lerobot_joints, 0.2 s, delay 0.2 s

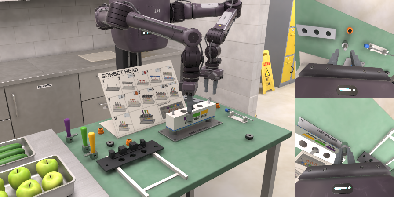R joints 98 20 -113 76 -71 11 -71, 557 -113 153, 1 0 -100, 61 -79 1, 13. L joints 97 50 -119 120 -67 -7 82, 378 201 111, -1 0 -100, 97 25 -1, 36. Torso joints 852. Base. Camera 1336 -859 604, -77 53 -36, 57 82 -2
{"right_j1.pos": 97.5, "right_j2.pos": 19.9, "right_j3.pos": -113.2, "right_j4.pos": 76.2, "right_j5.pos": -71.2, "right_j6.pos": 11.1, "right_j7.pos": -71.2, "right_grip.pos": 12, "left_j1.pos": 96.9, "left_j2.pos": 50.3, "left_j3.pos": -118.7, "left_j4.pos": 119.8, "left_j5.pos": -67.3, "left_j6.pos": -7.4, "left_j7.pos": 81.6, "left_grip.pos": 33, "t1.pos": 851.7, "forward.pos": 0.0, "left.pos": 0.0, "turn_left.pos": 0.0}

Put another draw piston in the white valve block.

{"right_j1.pos": 103.3, "right_j2.pos": 21.5, "right_j3.pos": -112.8, "right_j4.pos": 92.8, "right_j5.pos": -71.7, "right_j6.pos": 11.4, "right_j7.pos": -39.4, "right_grip.pos": 0, "left_j1.pos": 97.1, "left_j2.pos": 50.0, "left_j3.pos": -119.2, "left_j4.pos": 119.5, "left_j5.pos": -66.9, "left_j6.pos": -7.4, "left_j7.pos": 81.5, "left_grip.pos": 33, "t1.pos": 852.8, "forward.pos": 0.0, "left.pos": 0.0, "turn_left.pos": 0.0}
